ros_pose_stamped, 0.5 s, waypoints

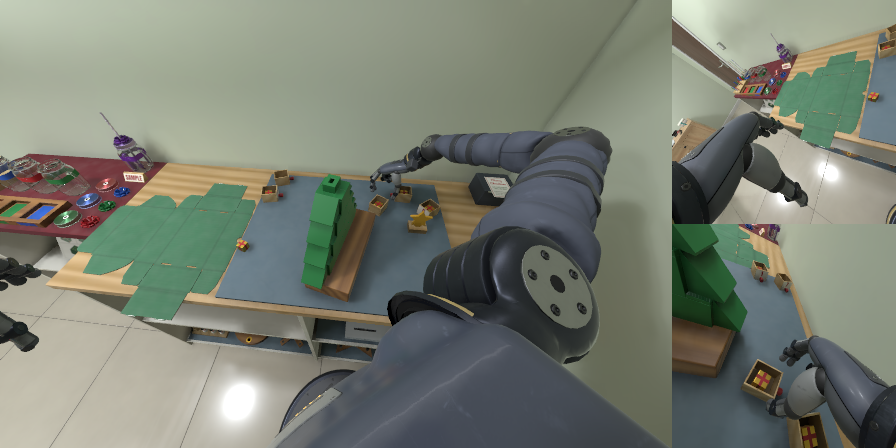R 445 -583 82, -4 16 -99, 98 21 0, 62, tips 15 8 125, 24 85 125, 6 85 126, -10 40 66, -22 39 59. L 459 180 332, 0 0 -100, -100 0 0, 96, tips 15 12 123, 21 -106 124, 4 -106 125, -13 -107 122, -28 -104 102. Base. Head -42 50. Camera 107 -51 624, 48 -43 -77, -67 -74 0
right_pose: {position: {x: 0.4454, y: -0.5830, z: 0.0817}, orientation: {x: -0.627, y: -0.774, z: -0.052, w: 0.066}}
right_gripper: {position: 0.0622}
right_thumb: {thumb_x: 0.0150, thumb_y: 0.0079, thumb_z: 0.1245}
right_index: {index_x: 0.0239, index_y: 0.0849, index_z: 0.1255}
right_middle: {middle_x: 0.0059, middle_y: 0.0853, middle_z: 0.1257}
right_ring: {ring_x: -0.0099, ring_y: 0.0399, ring_z: 0.0660}
right_little: {little_x: -0.0217, little_y: 0.0386, little_z: 0.0591}
left_pose: {position: {x: 0.4594, y: 0.1799, z: 0.3321}, orientation: {x: 0.707, y: -0.707, z: 0.000, w: 0.000}}
left_gripper: {position: 0.0960}
left_thumb: {thumb_x: 0.0151, thumb_y: 0.0120, thumb_z: 0.1231}
left_index: {index_x: 0.0211, index_y: -0.1057, index_z: 0.1242}
left_middle: {middle_x: 0.0040, middle_y: -0.1062, middle_z: 0.1253}
left_ring: {ring_x: -0.0125, ring_y: -0.1069, ring_z: 0.1215}
left_little: {little_x: -0.0281, little_y: -0.1044, little_z: 0.1022}
base: {forward: 0.0000, left: 0.0000, turn_left: 0.000}
head: {pan: -0.730, tilt: 0.871}

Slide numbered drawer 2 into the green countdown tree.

right_pose: {position: {x: 0.4455, y: -0.5801, z: 0.0455}, orientation: {x: -0.627, y: -0.774, z: -0.056, w: 0.066}}
right_gripper: {position: 0.0623}
right_thumb: {thumb_x: 0.0152, thumb_y: 0.0072, thumb_z: 0.1245}
right_index: {index_x: 0.0239, index_y: 0.0851, index_z: 0.1255}
right_middle: {middle_x: 0.0058, middle_y: 0.0863, middle_z: 0.1258}
right_ring: {ring_x: -0.0099, ring_y: 0.0397, ring_z: 0.0659}
right_little: {little_x: -0.0212, little_y: 0.0383, little_z: 0.0587}
left_pose: {position: {x: 0.4597, y: 0.1799, z: 0.3319}, orientation: {x: 0.707, y: -0.707, z: 0.000, w: 0.001}}
